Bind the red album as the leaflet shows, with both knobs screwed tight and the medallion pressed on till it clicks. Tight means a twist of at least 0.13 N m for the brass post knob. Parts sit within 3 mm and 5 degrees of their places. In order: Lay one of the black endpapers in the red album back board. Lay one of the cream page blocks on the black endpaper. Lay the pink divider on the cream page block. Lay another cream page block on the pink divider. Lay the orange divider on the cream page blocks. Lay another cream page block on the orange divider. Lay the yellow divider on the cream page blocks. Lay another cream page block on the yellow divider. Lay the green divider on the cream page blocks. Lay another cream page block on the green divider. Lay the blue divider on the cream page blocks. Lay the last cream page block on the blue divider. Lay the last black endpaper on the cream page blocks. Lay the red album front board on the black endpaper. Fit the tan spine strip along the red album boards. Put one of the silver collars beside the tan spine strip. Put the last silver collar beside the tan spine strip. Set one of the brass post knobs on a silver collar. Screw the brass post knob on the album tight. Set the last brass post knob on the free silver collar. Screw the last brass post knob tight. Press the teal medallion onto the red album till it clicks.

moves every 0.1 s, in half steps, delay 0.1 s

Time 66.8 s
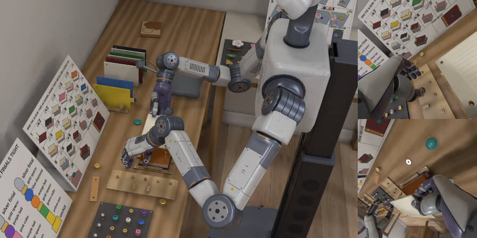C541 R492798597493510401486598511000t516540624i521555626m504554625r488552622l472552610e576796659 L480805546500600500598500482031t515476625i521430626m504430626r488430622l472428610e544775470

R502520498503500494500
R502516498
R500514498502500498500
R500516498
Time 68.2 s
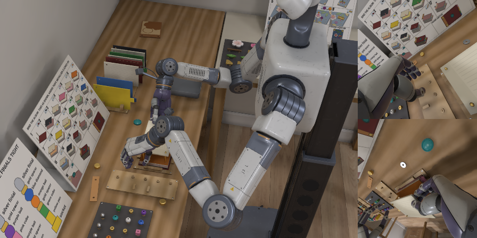C541 R493805597493513401489599513000t516540624i521555626m504554625r488552622l472552610e578796658 L480805546500600500598500482031t515476625i521430626m504430626r488430622l472428610e544775470

R502534500t500506498i500496499m500499500r500499500
R500536500502500498500t500499500i500501500m500501500r500501500l500501500
R500528498509500493500t500497500i500503500m500503500r500503500l500504500
R498516498517500485500t500501500i500501500m500501500r500501500l500501500
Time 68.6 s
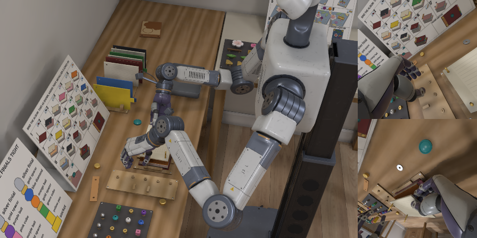C541 R493812597494514401491598515003t516537624i521556626m504554625r488553622l473553610e578797657 L480805546500600500598500482031t515476625i521430626m504430626r488430622l472428610e544775470

R500506498524500480500t500499500i500502500m500503500r500502500l500502500
R500504500528500478500t500499500i500503500m500505501r500502500l500502500
R501502512522500482500t500498499m500506500
R504498526513500487500
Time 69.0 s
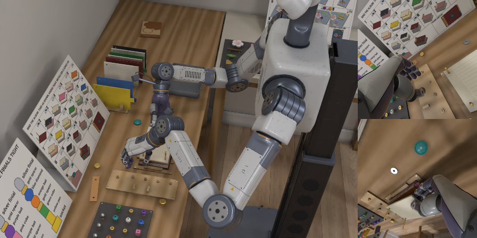C541 R493813597496529405502596529006t516536624i521559626m504555624r488555622l473555610e573795657 L480805546500600500598500482031t515476625i521430626m504430626r488430622l472428610e544775470

R506486549500500496500t500500499m500505501
R506474565492502503500
R506464567490508517500t500500501m500501501r500504500l500504500
R505462557493516530500t499498501i500498500l500505500
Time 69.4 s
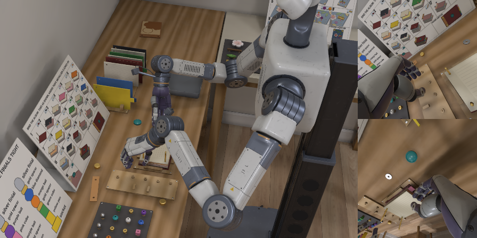C541 R494810607496530405504595529010t516536623i521560626m504561625r488556622l473556610e573793662 L480805546500600500598500482031t515476625i521430626m504430626r488430622l472428610e544775470

R505464541500524542500t500503500i500496499m500499500
R504472528506530549500t499500501i500499500r500501500
R502476522507532555500m500498500
R500478522507534555500t499499500i500501500m500499500r500499500
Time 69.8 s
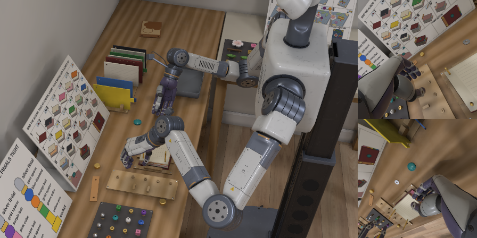C541 R493804614472526408482593532008t515536624i521558625m504560625r488560622l473561610e586795667 L480805546500600500598500482031t515476625i521430626m504430626r488430622l472428610e544775470

R500480522512534551500m500499500
R498482522516536546500
R494488522527540538500
R490494521533542531500
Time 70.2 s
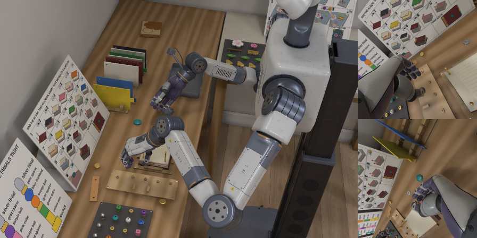C541 R492800619444520419461580547008t515535624i521558625m504559625r488559622l473561610e604799662 L480805546500600500598500482031t515476625i521430626m504430626r488430622l472428610e544775470

R488498519538544525500
R488500519540546522500e522516428
R488502519540546522500e510510455
R484504519540546520500e494506479
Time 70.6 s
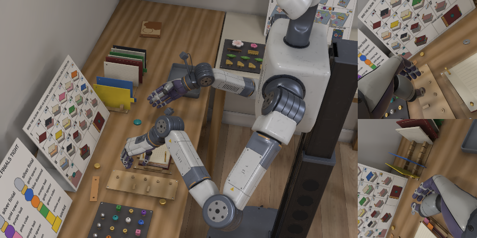C541 R489799624420527446467557575008t515535624i521558625m504559625r488559622l473561610e611803648 L480805546500600500598500482031t515476625i521430626m504430626r488430622l472428610e544775470

R478508518541546518500e474506478
R473508516543548512500e460508454
R471514514544550506500e450508429
R467516511542550502500e441506421
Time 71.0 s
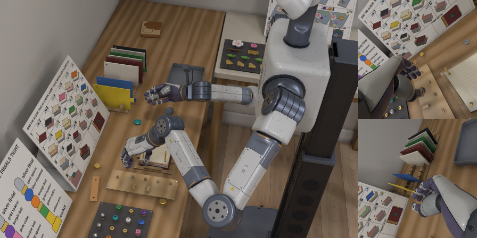C541 R485801630406528481489530595008t515535624i521558625m504559625r488559622l473561610e607804643 L480805546500600500598500482031t515476625i521430626m504430626r488430622l472428610e543775470

R463518515540548499500e430500430
R460518519538546499500e417494457
R464514521530536499500e420490491
R470510522522524498500e437490505
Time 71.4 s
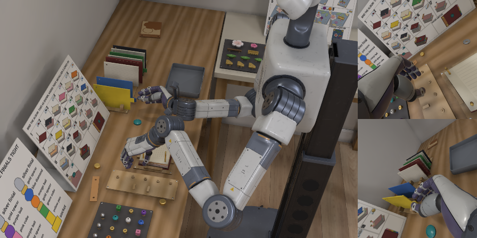C541 R478804634406528518520504598008t515535624i521558625m504559625r488559622l473561610e595805631 L480805546500600500598500482031t515476625i521430626m504430626r488430622l472428610e543775470

R483504515512512499500
hold
R500500500
hold
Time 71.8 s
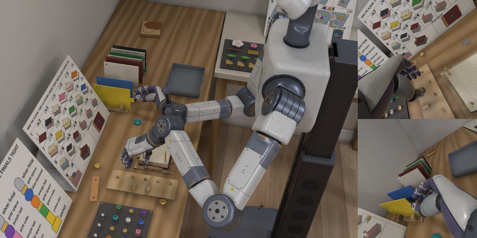C541 R475805637408527527527497596008t515535624i521558625m504559625r488559622l473561610e586803631 L480805546500600500598500482031t515476625i521430626m504430626r488430622l472428610e544775470

hold
hold
R492502501
R484502505
R471502506
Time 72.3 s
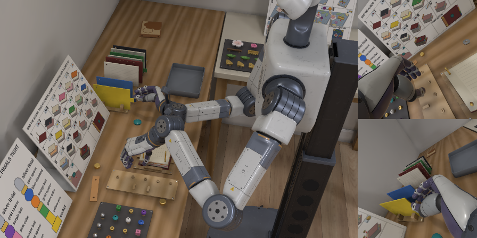C541 R474805637408527527527497596008t515535624i521558625m504559625r488559622l473561610e586803631 L480805546500600500598500482031t515476625i521430626m504430626r488430622l472428610e544775470

R465504507
R467502505e467492505
R476502504r500499500l500498500e473492512
Rt501505499i499497499m500498499e483494511
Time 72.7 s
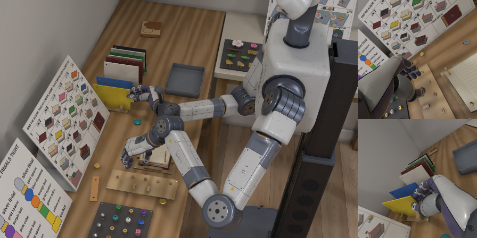C541 R468806638408527527527497596008t515535624i521558625m504559625r488559622l473561610e581802631 L480805546500600500598500482031t515476625i521430626m504430626r488430622l472428610e544775470

R496500502t500502500i500498500m500498500
Rt501507498i500497499m500498499
Rt501513495i500493497m500496498
Rt500502500i500499500m500499500
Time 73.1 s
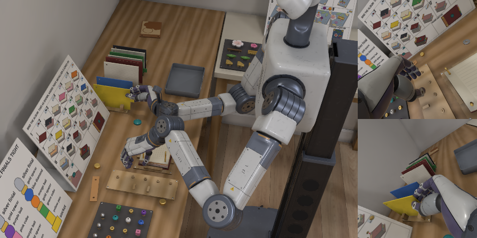C541 R467806638408527527527497596002t515540623i521556625m504557625r488558622l473559610e579801632 L480805546500600500598500482031t515476625i521430626m504430626r488430622l472428610e544775470

Rt500505499i500497499m500498500r500495500l500495500
Rt501510496i499493498m500497499
Rt502515494i499491497m500496498
Rt502517493i499491497m500496498r500496498
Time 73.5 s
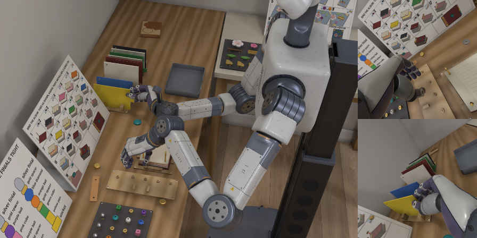C541 R467806638408527527527497596000t515541623i521555625m504555624r488555623l472555610e579801632 L480805546500600500598500482031t515476625i521430626m504430626r488430622l472428610e544775470

Rt502517493i499490496m500495498r500495498l500497499
R500494498t502517493r500496498
R500482498t502518493i500489496
R504452498t502518492l501498499
R512420497i500490496
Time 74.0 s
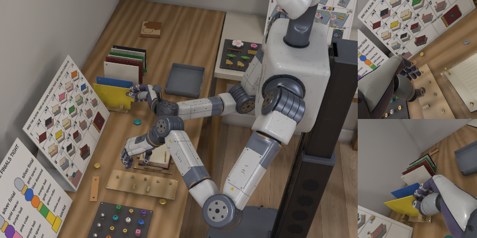C541 R467804638408527527527497596000t515541623i521554625m504554624r487554622l472554609e579801632 L480805546500600500598500482031t515476625i521430626m504430626r488430622l472428610e544775470

R523390494
R531374495498500500500e485496511
R535376493494498499500e478494524
R533394489488492501500i499488495r500499500e480494520
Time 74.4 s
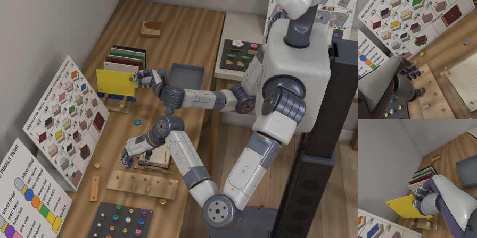C541 R471782637408528526527498596000t516542623i521555625m504554624r487553621l473552609e578801632 L480805546500600500598500482031t515476625i521430626m504430626r488430622l472428610e544775470

R528436482474480504500e498498522
R526470476459470505500e511502535
R524494474451462504500e519502556
R522500472448460502500r501498499e528504549
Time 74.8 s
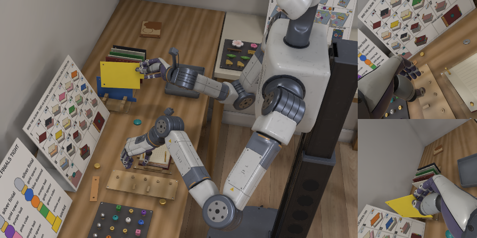C541 R477771633405530507513518598000t516542623i521555625m504554624r487553622l473552609e577800637 L480805546500600500598500482031t515476625i521430626m504430626r488430622l472428610e544775470

R520504474450460500500e528500551
R520506474450460496500e526498552
R518508475453460488500e518496546
R516510475454460480500e511496531
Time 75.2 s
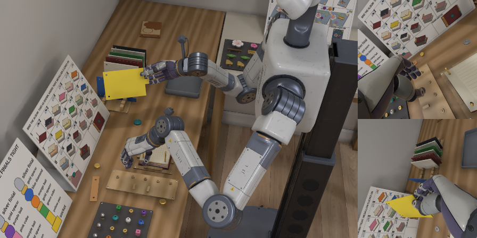C541 R481772626408527472488549586000t516542623i521555625m504554624r488553621l473552609e582801647 L480805546500600500598500482031t515476625i521430626m504430626r488430622l472428610e544775470

R512514477458458476500e502496520
R512516477460458474500e498496518
R512516479458456472500
R512516477458456472500
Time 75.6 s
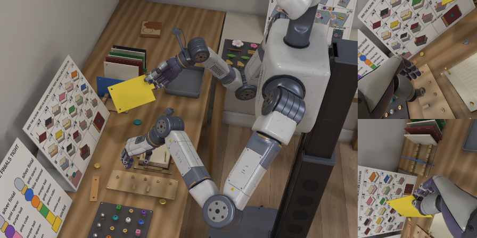C541 R484775620425528440477574563000t516542623i521555625m504554624r488553621l473552609e583800652 L480805546500600500598500482031t515476625i521430626m504430626r488430622l472428610e544775470

R512522473462454473500
R511534465466454471500
R510550453474450470500
R509564443480446470500
